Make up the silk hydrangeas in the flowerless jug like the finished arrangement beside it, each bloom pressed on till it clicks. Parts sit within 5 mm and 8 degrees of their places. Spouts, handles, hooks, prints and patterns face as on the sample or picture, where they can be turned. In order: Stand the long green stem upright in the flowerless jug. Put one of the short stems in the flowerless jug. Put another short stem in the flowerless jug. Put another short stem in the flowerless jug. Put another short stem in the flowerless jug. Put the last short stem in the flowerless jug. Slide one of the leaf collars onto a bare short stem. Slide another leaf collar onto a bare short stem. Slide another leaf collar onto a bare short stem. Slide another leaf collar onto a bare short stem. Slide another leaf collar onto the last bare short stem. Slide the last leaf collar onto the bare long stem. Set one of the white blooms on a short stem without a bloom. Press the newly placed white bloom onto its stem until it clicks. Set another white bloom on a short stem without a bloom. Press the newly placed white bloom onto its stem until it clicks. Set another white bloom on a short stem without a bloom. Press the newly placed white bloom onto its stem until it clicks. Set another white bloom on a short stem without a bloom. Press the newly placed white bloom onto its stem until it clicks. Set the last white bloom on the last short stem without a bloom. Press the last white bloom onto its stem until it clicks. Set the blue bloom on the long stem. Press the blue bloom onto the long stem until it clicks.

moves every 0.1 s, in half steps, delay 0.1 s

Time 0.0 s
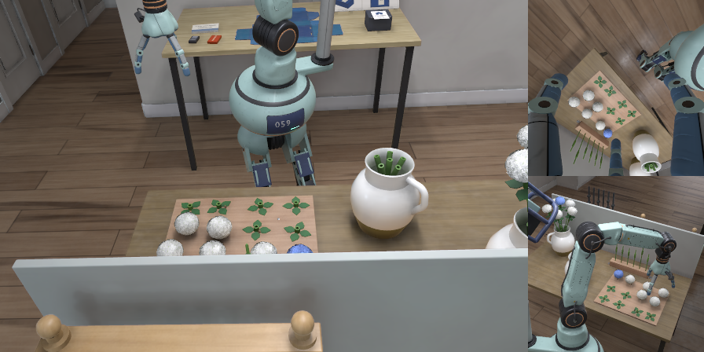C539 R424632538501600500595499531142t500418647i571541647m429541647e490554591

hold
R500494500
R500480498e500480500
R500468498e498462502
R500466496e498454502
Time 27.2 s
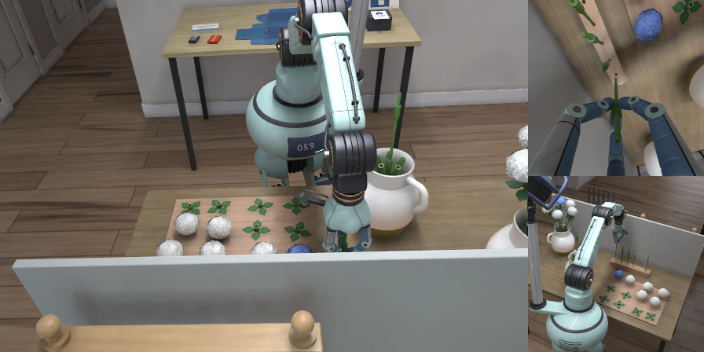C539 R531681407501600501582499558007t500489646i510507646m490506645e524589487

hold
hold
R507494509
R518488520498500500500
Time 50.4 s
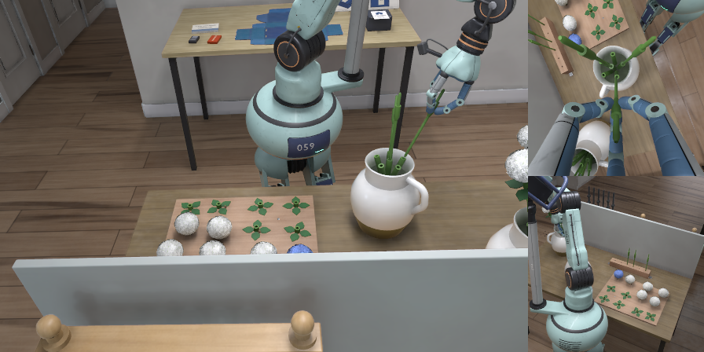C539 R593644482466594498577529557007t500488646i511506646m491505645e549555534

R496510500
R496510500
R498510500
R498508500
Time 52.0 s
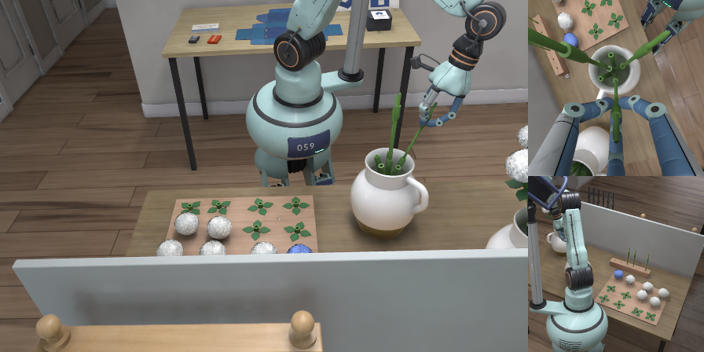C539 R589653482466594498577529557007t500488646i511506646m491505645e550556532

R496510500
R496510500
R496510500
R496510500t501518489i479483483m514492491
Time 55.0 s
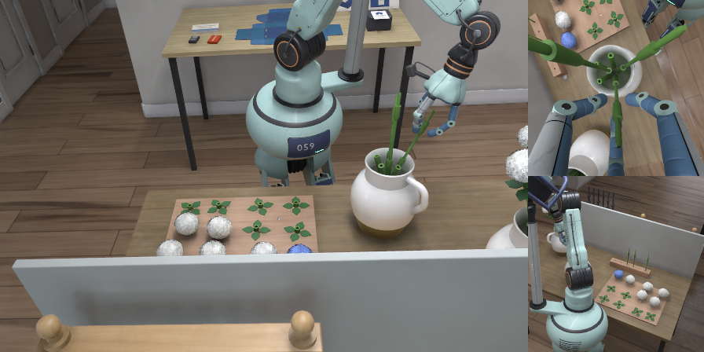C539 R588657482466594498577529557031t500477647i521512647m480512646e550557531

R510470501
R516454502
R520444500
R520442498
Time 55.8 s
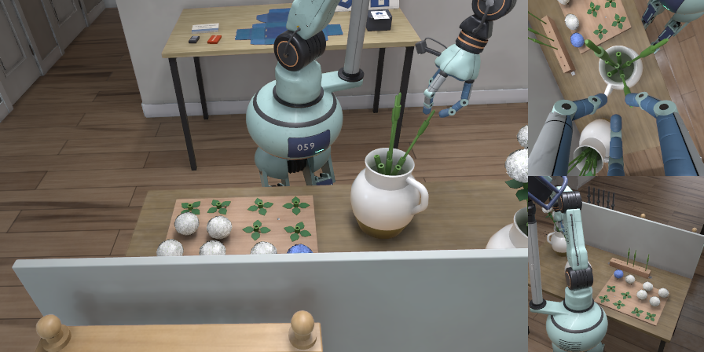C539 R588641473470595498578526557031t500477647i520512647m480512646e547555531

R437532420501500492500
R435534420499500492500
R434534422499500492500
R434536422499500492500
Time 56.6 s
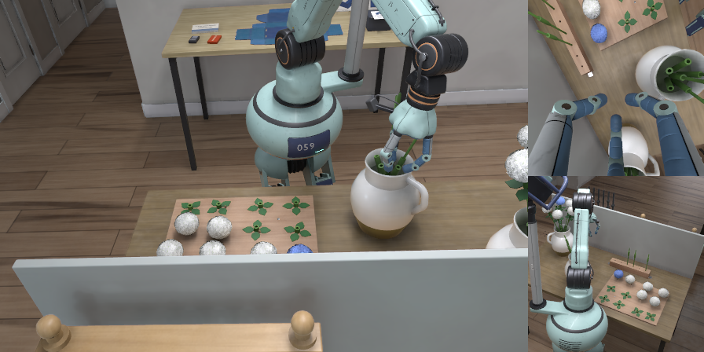C539 R559656440483598500580514558031t500477647i520512647m480512646e538563514

R421536435501500492500t500499500
R418534440501500492500
R416534444499500492500
R414534446499500492500
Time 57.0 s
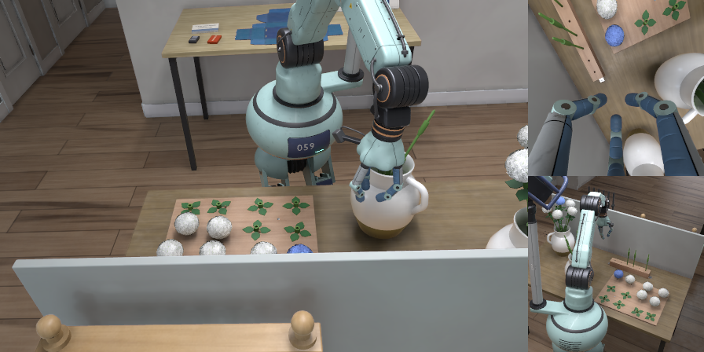C539 R542664426489599501581508558032t500476647i520512647m480512646e531569504

R411534450499500492500
R411536454499500492500
R410534456499500492500
R408534455501500492500
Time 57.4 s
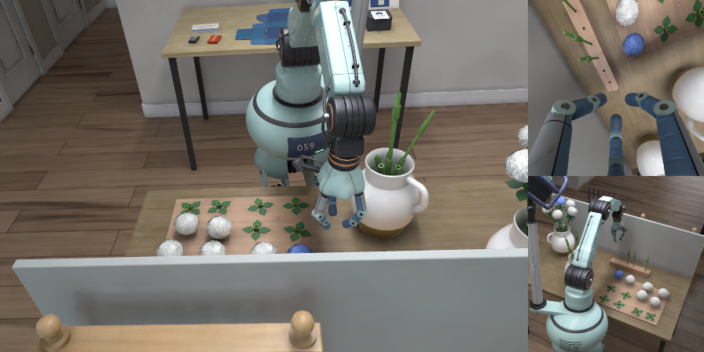C539 R523672415496600501582503558032t500476647i520512647m480512646e522577495

R412538458501500492500
R426546463499500494500
R449546474498500496500
R477536487
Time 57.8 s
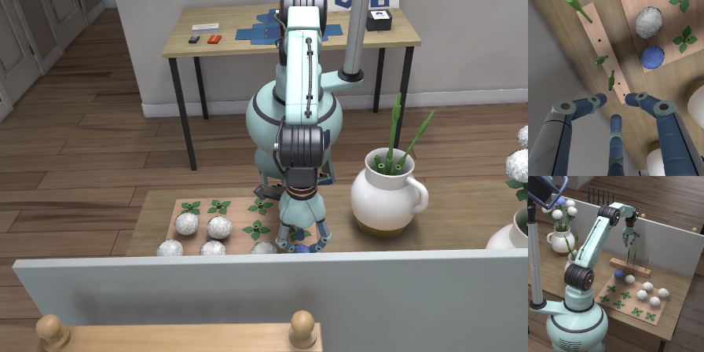C539 R507681407501600501582498558032t500476647i520512647m480512646e513588487

R494524497
R500512500
hold
hold
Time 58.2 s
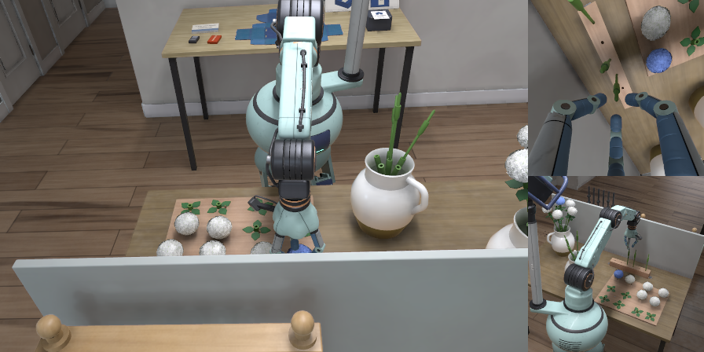C539 R506684407501600501582498558032t500476647i520512647m480512646e513590486

R502504502
R502512502t500501499i499499499
R500522500t500501500i499499500
R500532500502500500500i499499499
R502540500t500506498i493496497m506496497
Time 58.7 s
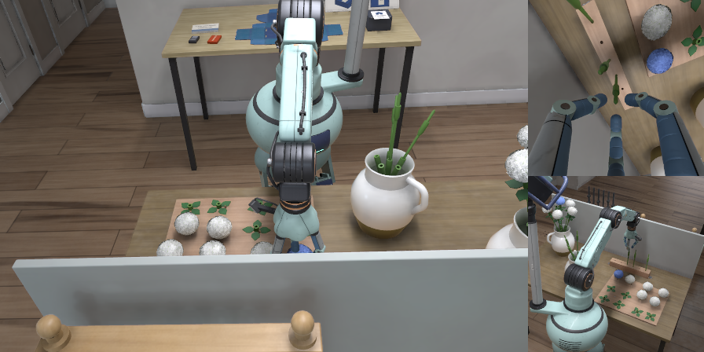C539 R506688407501600501582498558031t500477646i520511647m480512646e513592485

R502544500t500502500i499499500m502499500
R500542502t500507498i492495497m508495497
R500534500t500499501i502501502m499501502
R500526500
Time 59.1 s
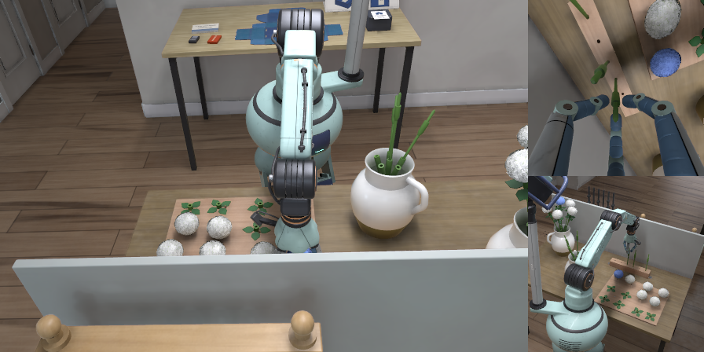C539 R506697407501600502582498558020t500482646i515508645m485509645e513596483

R500518500
hold
Rt500499500i501501500m499500500
Rt500505500i495497500m504497500
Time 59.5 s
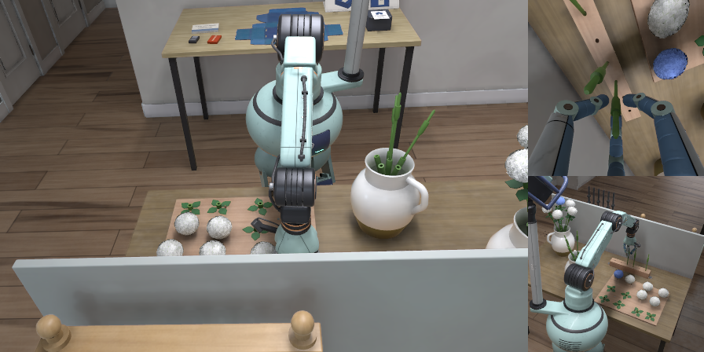C539 R507700407501600502582498558025t500480646i518510647m482511647e512597483

Rt500505500
hold
Rt500505500i495497500m505497500
Rt500505500i495497500m505497500
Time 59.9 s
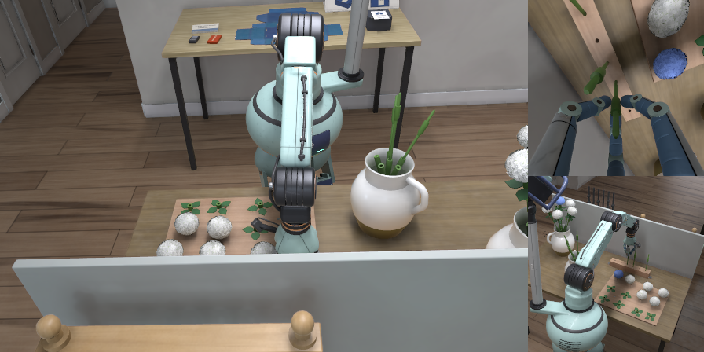C539 R507700407501600502582498558016t500484647i514508647m486508647e512597483

Rt500499500i499499499
Rt500505497i492495495m506497496
Rt500514492i481488487m516491489
Rt500523486i472483478m525486479
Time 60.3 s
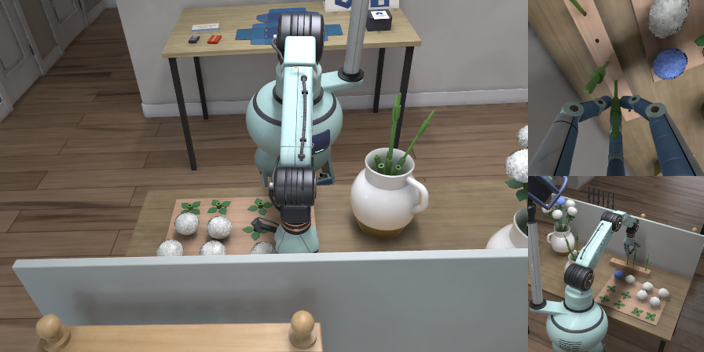C539 R507700407501600502582498558010t500485646i511507647m491505646e512597483

Rt500519490i478486484m519489486
Rt500517491i480486486m517490488
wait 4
R500494500
R500486500
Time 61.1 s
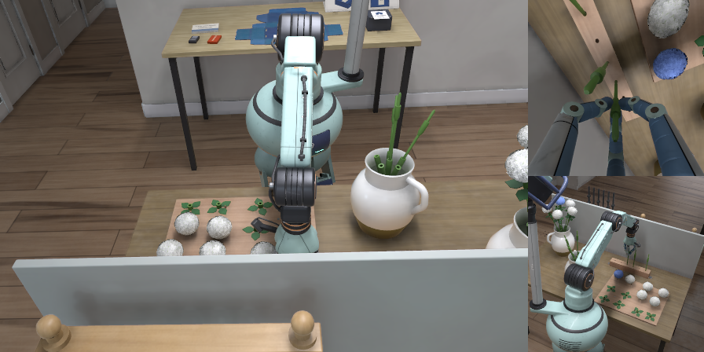C539 R506700407501600502582498558007t500487646i510507646m492505645e513597483

R500472500i481485486
R500460500
R500452500
R500448498
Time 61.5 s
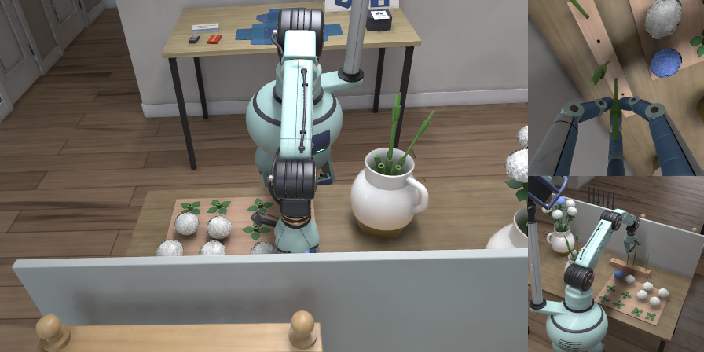C539 R507693407501600502582498558007t500487646i510507646m492505645e513593485

R500450498
R498456500
R498468500
R500482500
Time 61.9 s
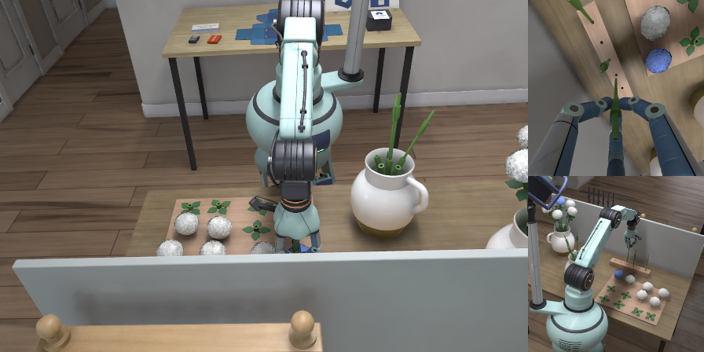C539 R506683407501600502582498558007t500487646i510507646m492505645e513589487

Rt500517490i481484485m516490489
R500498500
hold
hold
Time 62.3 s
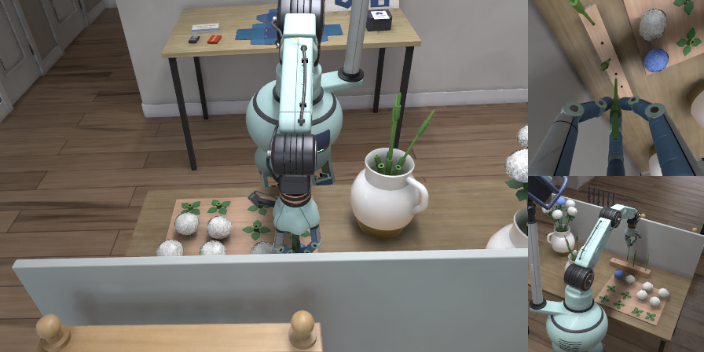C539 R506681407501600502582498558007t500487646i510507646m492504645e513589487

R505492511
R511482523498498498500
R523468545496496496500
R533456562494494495500
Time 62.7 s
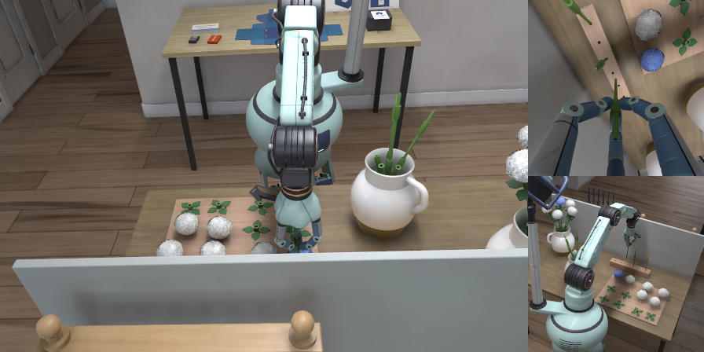C539 R509677412503600500581498559007t500487646i510507646m492504645e514582492

R538446575495492493500t500519489i480483484m517490488
R541440581495490493500
R543440583495490493500t500521488i477481481m520488486
R543440585495490491500t500523486i475480478m522487483
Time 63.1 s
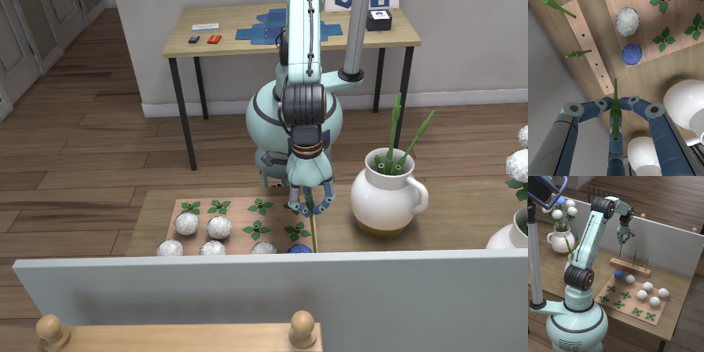C539 R518665429507600495577497564007t500487646i510507646m492504644e517563509

R543440585495490491500t500524485i473479477m523486482
R545442586497492494500i473479476
R546444588495492493500
R544450588495490491500
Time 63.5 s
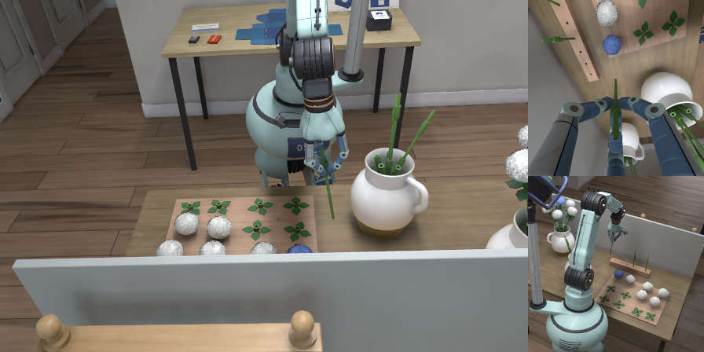C539 R527653448513599491572497569007t500487646i510506646m492504644e520551531

R546454590495490491500
R548458592495490493500
R548464594495490493500
R549468596495492493500
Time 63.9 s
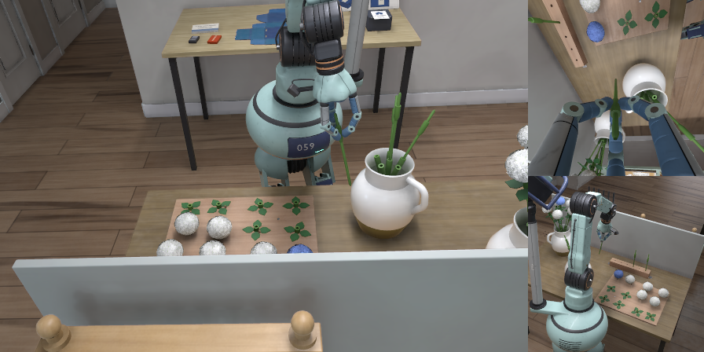C539 R537644468519597487567497575007t500487646i510506646m492504644e520544554

R549472596495492493500
R549474596495490493500
R546482588495490493500
R544490573495492493500
